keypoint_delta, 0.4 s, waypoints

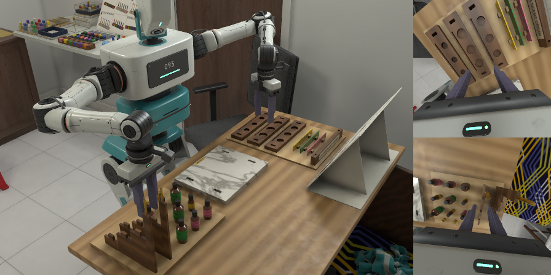R -183 756 917, 0 100 0, -60 0 -80, 34. L 204 804 1529, 0 100 0, 53 0 -85, 69. Base. Camera 922, -2 51 86, 100 3 0

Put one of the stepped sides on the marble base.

R500500500 L534566564523500524475499481 B500500500
